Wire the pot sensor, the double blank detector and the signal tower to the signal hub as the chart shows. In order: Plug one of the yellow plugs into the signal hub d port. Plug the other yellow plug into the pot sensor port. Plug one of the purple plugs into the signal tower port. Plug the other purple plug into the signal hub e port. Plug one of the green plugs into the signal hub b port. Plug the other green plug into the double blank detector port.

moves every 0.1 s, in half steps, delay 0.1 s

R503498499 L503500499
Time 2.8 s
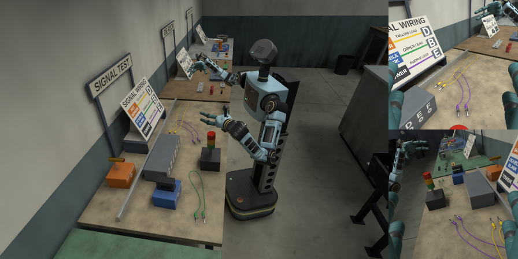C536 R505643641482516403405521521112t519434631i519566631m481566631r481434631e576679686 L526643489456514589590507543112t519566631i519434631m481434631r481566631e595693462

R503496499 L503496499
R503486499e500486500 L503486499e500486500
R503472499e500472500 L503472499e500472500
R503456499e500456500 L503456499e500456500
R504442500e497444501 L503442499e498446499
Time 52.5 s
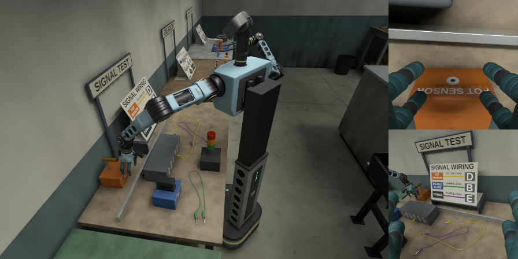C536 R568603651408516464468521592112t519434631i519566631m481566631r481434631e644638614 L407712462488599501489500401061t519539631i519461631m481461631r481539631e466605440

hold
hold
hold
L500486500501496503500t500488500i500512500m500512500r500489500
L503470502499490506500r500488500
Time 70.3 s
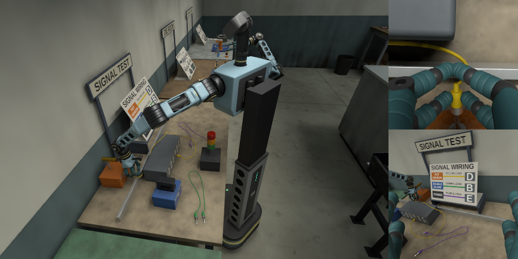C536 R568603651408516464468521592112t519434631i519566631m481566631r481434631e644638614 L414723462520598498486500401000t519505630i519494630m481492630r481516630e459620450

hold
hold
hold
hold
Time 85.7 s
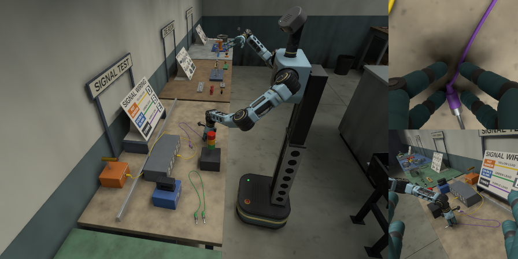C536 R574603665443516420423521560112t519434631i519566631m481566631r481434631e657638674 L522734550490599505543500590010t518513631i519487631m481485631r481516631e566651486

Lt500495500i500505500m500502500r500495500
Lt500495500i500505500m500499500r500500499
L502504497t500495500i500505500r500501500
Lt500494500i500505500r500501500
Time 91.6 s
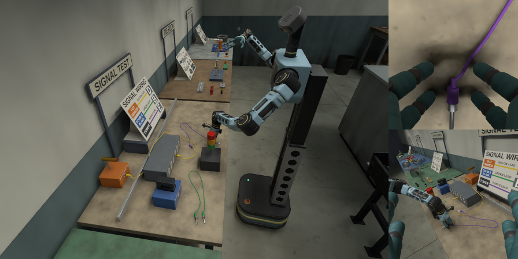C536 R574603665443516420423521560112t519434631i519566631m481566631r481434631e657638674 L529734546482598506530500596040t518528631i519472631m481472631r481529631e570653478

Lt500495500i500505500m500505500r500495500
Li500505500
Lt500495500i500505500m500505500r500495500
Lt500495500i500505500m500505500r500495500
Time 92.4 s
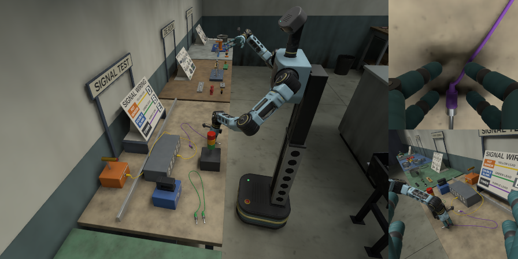C536 R574603665443516420423521560112t519434631i519566631m481566631r481434631e657638674 L529734546482598505530500596021t518518631i519481631m481476631r481523631e570653478

Lt500495500i500505500m500505500r500495500
Lt500495500i500505500m500501500r500495500
Lt500495500i500505500r500495500
Lt500495500i500505500m500499500r500495500
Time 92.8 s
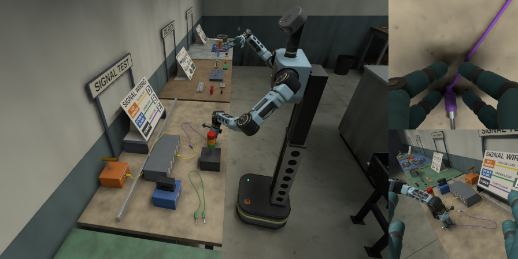C536 R574603665443516420423521560112t519434631i519566631m481566631r481434631e657638674 L529734546482598505530500596009t518512631i519487631m481479631r481518631e570653478

Lt500495500i500505500r500495500
Lt500495500i500505500r500495500
Lt500495500i500505500r500495500
Lt500494500i500506500m500501500r500495500
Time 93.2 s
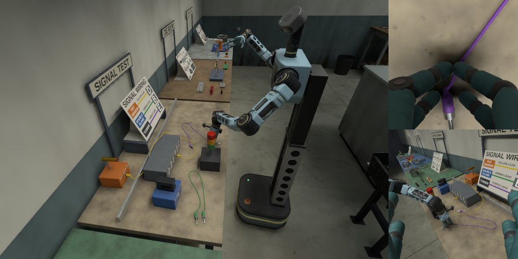C536 R574603665443516420423521560112t519434631i519566631m481566631r481434631e657638674 L529734546482598506530500596000t518506631i519492631m481477631r481514631e570653478

Li500507499r500495500
Lt500495499r500494500
Lr500494500
Lr500494500
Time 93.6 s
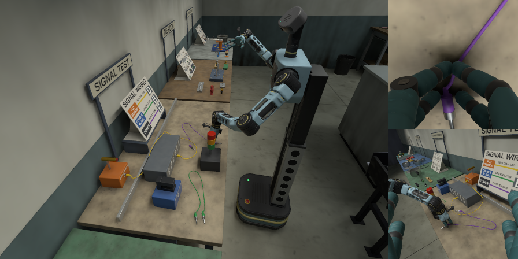C536 R574603665443516420423521560112t519434631i519566631m481566631r481434631e657638674 L529734546482598506530500596000t518505633i519493633m481477631r481510631e570653478

Lr500494500
Lr500494500
Lt500495498i500507497m500502499r500498499
Lt500491496i500513494m500509498r500492496
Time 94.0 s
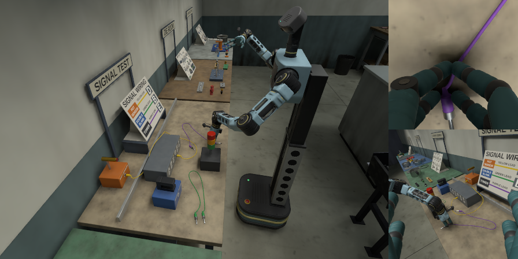C536 R574603665443516420423521560112t519434631i519566631m481566631r481434631e657638674 L529733546482598506530500596000t518505633i519492633m481477631r481505632e570653478

Lt500486493i500521490m500516495r500485492
Lt500482490i500527485m500523492r500479488
Lr500480488
Lm500521492
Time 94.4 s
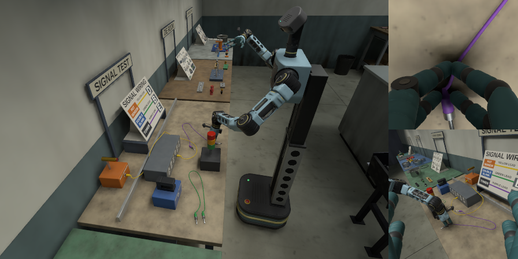C536 R574603665443516420423521560112t519434631i519566631m481566631r481434631e657638674 L529734546482598506530500596000t518504632i519493633m481480631r481503631e570653478

hold
hold
hold
hold
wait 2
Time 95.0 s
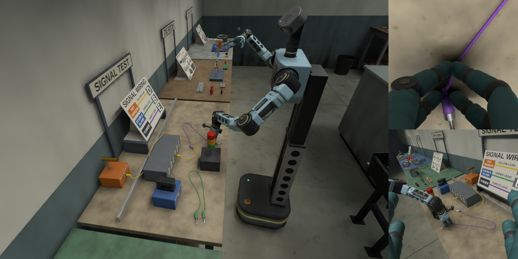C536 R574603665443516420423521560112t519434631i519566631m481566631r481434631e657638674 L529734546482598505530500596000t518503632i519493633m481480631r481503631e570653478

hold
hold
hold
hold
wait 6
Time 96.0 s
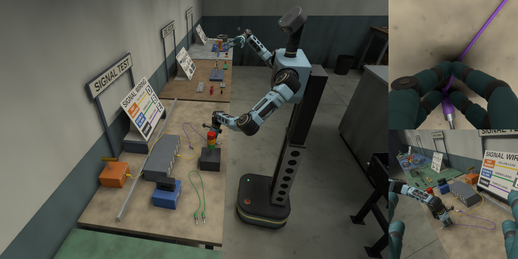C536 R574603665443516420423521560112t519434631i519566631m481566631r481434631e657638674 L529734546482598505530500596000t518503632i519493633m481480631r481503631e570653478

hold
hold
hold
hold
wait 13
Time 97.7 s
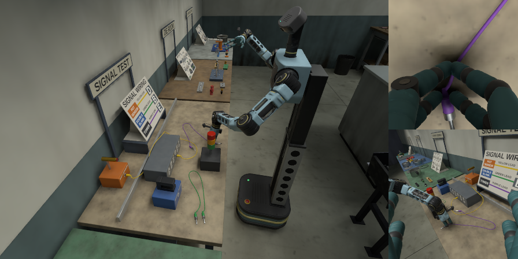C536 R574603665443516420423521560112t519434631i519566631m481566631r481434631e657638674 L529734546482598505530500596000t518503632i519493633m481480631r481503630e570653478

hold
hold
hold
hold
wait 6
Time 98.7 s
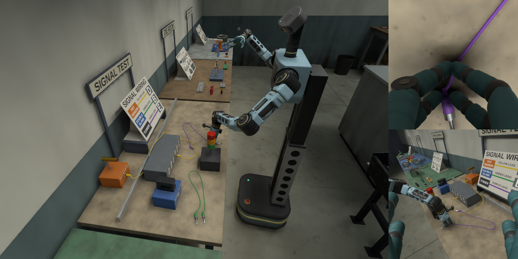C536 R574603665443516420423521560112t519434631i519566631m481566631r481434631e657638674 L529734546482598505530500596000t518503632i519493633m481480631r481503630e570653478

hold
hold
hold
hold
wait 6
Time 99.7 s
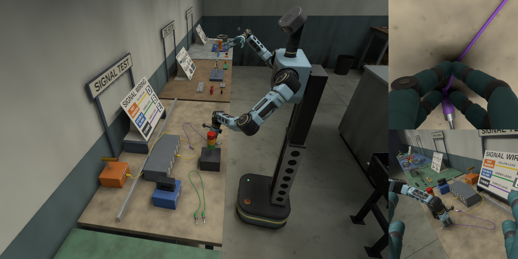C536 R574603665443516420423521560112t519434631i519566631m481566631r481434631e657638674 L529734546482598505530500596000t518503632i519493633m481480631r481503630e570653478

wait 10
L501502498502502501500
L503500499502506501500
L503500499500516500500
L503498499500530500500
L502498501500540500500
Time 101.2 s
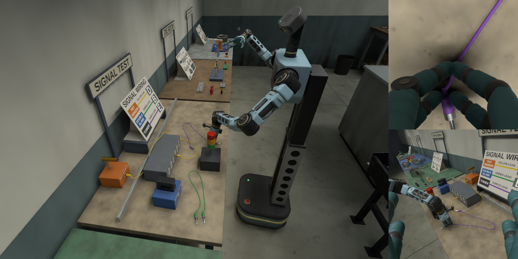C536 R574603665443516420423521560112t519434631i519566631m481566631r481434631e657638674 L529734546482598506534500594000t518503632i519493633m481480631r481503630e570653478

L503498502502546501500e490486494
L503498502502548501500
L504500500500550500500
L503500502500550500500
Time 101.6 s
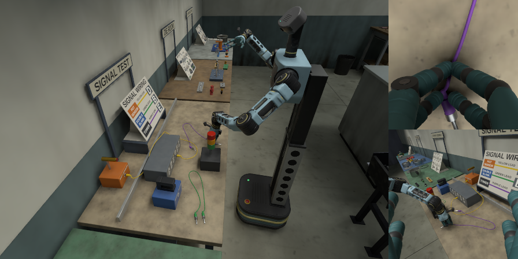C536 R574603665443516420423521560112t519434631i519566631m481566631r481434631e657638674 L529734547484598511556500583000t518503632i519493633m481481631r481502630e569651477

L504500500500550500500
L504498500500550500500
L504498500500550500500
L507500499501552498500
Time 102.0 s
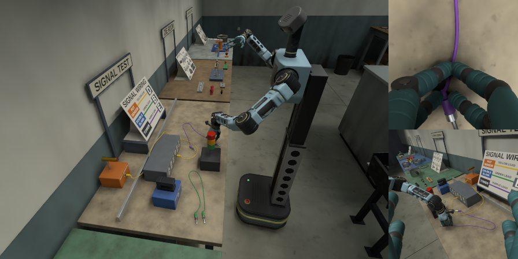C536 R574603665443516420423521560112t519434631i519566631m481566631r481434631e657638674 L530734547488598514577500564000t518503632i519493633m481481631r481502630e568649476

L507500499501552498500
L505500498502550501500
L505500498502550501500e490488501
L505500498500548500500
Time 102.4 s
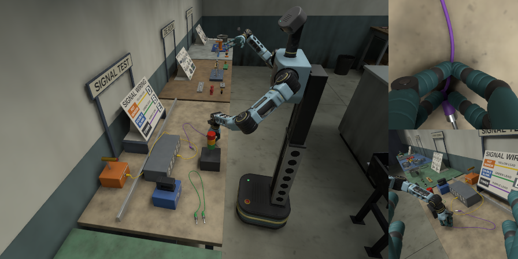C536 R574603665443516420423521560112t519434631i519566631m481566631r481434631e657638674 L531734548492598517591500540000t518503632i519493633m481481631r481502630e567648476

L505500498500544500500
L505502498500534500500r500483490
L505502498500522500500
L504502497
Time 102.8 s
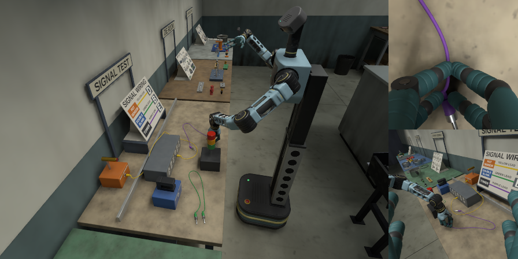C536 R574603665443516420423521560112t519434631i519566631m481566631r481434631e657638674 L532734548496598518598500519000t518503632i519493633m481481631r481502630e566646476

hold
hold
L501502498
hold
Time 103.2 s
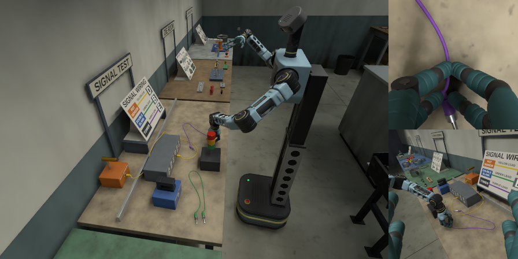C536 R574603665443516420423521560112t519434631i519566631m481566631r481434631e657638674 L532734548497598518599500515000t518503632i519493633m481481631r481502630e565646476

hold
hold
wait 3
Lt500485492i500525486m500518493r500484491
Lt500495495i500513492m500512496r500495496
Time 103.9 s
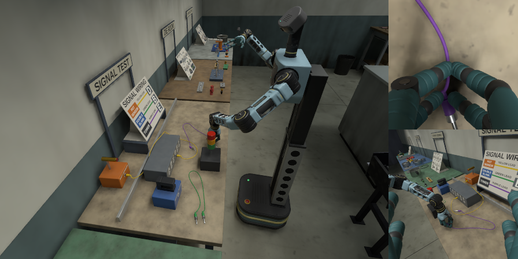C536 R574603665443516420423521560112t519434631i519566631m481566631r481434631e657638674 L532734548497598518599500515000t518503632i519493633m481481631r481502630e565646476

Lt500509498i500496497m500504499r500510500
Lt500515499i500487498m500499500r500517501
Lr500517502
Lm500498501r500512501
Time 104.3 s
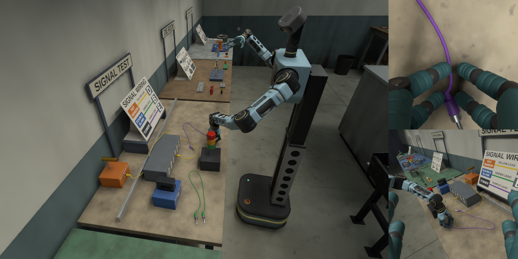C536 R574603665443516420423521560112t519434631i519566631m481566631r481434631e657638674 L532734548497598518599500515011t518514631i519487631m481483630r481512630e565646476

Lm500498501r500509501
Lr500507501
hold
hold
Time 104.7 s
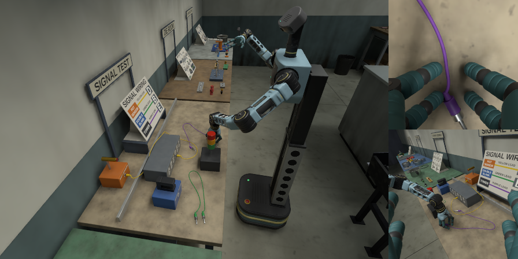C536 R574603665443516420423521560112t519434631i519566631m481566631r481434631e657638674 L532734548497598518599500516022t518519631i519481631m481481631r481521631e566646476

L500502496500498500500
L499502490500488500500r500502501
L498502483498478499500m500499501
L497502477497472498500r500501501
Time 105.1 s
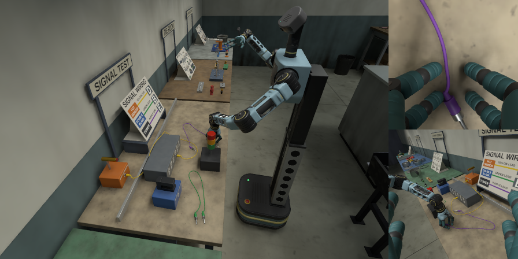C536 R574603665443516420423521560112t519434631i519566631m481566631r481434631e657638674 L532734547496598518598500518022t518519631i519481631m481481631r481522631e566646476

L496502475497470498500r500500501
L498502476497472498500
L497504480497476501500r500498500
L499504486497484501500m500499500
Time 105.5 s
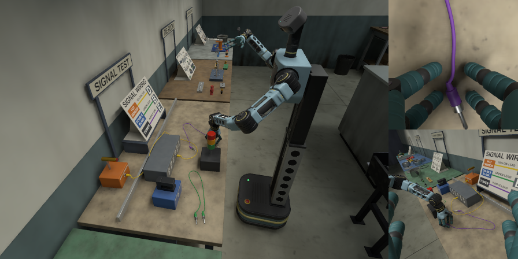C536 R574603665443516420423521560112t519434631i519566631m481566631r481434631e657638674 L531734544495599515594499533022t518519631i519481631m481481631r481522632e566646475

Lr500497500
hold
Lr500497500
hold
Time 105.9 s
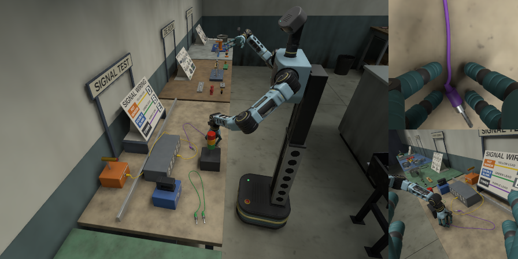C536 R574603665443516420423521560112t519434631i519566631m481566631r481434631e657638674 L531734543494599514592500538022t518519631i519481631m481480631r481521632e567647474

L500502496r500497499
Lr500496499
Lm500501500
hold
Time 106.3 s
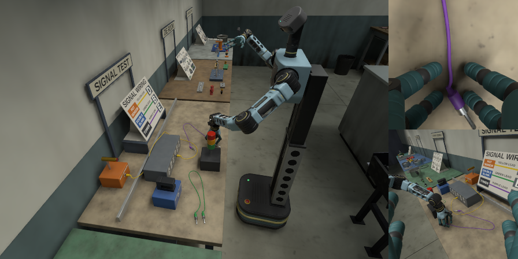C536 R574603665443516420423521560112t519434631i519566631m481566631r481434631e657638674 L531734543494599514592500538022t518519631i519481631m481481631r481519631e567647474

hold
Lm500499500
hold
Lr500500501
L504502493r500501500
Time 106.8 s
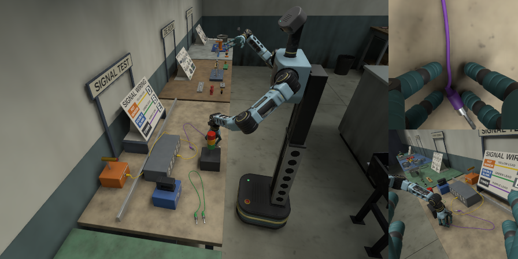C536 R574603665443516420423521560112t519434631i519566631m481566631r481434631e657638674 L531734543494599514592500538022t518519631i519481631m481481631r481518631e567647474

L510502487
L515502481
L519502479r500502500
L516500479r500502501
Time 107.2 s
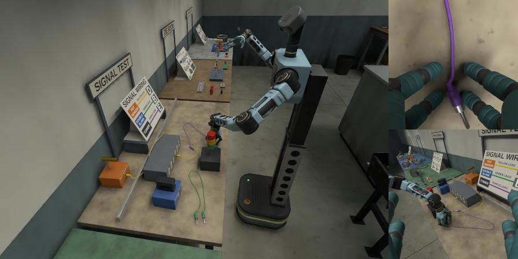C536 R574603665443516420423521560112t519434631i519566631m481566631r481434631e657638674 L532734542494599514592500538022t518519631i519481631m481481631r481518631e567647473

hold
Lr500502501
hold
hold
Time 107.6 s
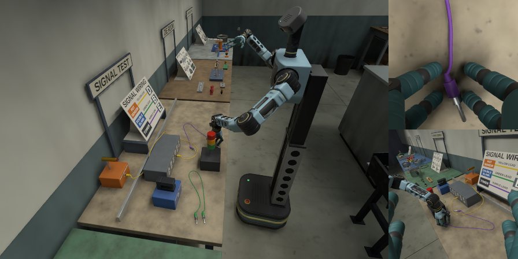C536 R574603665443516420423521560112t519434631i519566631m481566631r481434631e657638674 L533734540494599514592500538022t518519631i519481631m481480631r481519631e568646470

hold
hold
Lr500502501
hold
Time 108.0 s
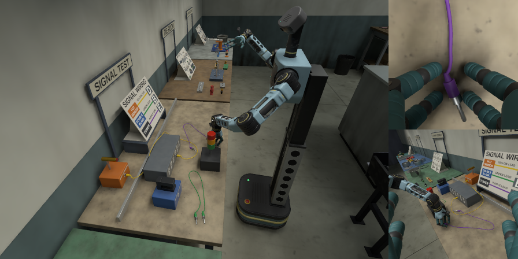C536 R574603665443516420423521560112t519434631i519566631m481566631r481434631e657638674 L533734540494599514592500538022t518519631i519481631m481480631r481519631e568646470

L501502503
L498502508
L497502514r500503500
L495502518
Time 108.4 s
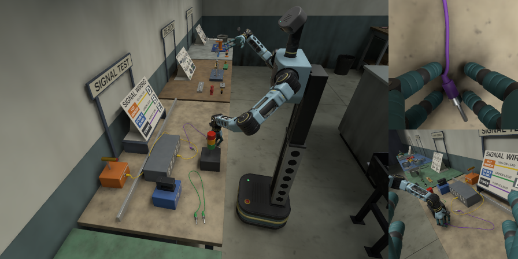C536 R574603664443516420423521560112t519434631i519566631m481566631r481434631e657638674 L533734540494599514592500538022t518519631i519481631m481480631r481519631e568646471

Lr500503501
L497502510
hold
hold
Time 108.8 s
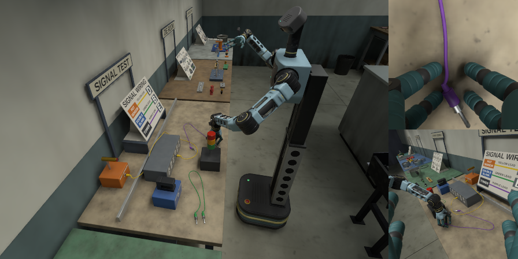C536 R574603665443516420423521560112t519434631i519566631m481566631r481434631e657638674 L532734542494599514592500538022t518519631i519481631m481481631r481520631e567647473

hold
hold
Lt500495500i500504500m500504500r500496500
Lr500495500
Lt500495500i500504500m500504500
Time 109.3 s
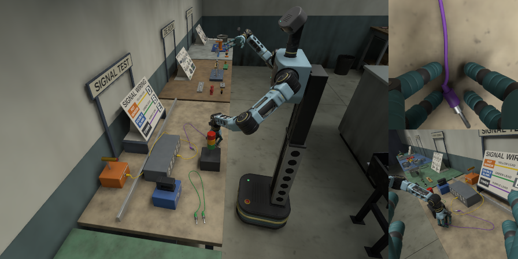C536 R574603665443516420423521560112t519434631i519566631m481566631r481434631e657638674 L532734542494599514592500538021t518518631i519481631m481481631r481520631e567647473

L501502498t500495500i500504500m500504500r500495500
Lt500495500i500504500m500504500r500495500
Lt500495500i500504500m500504500r500495500
Lt500495500i500504500m500505500r500494500
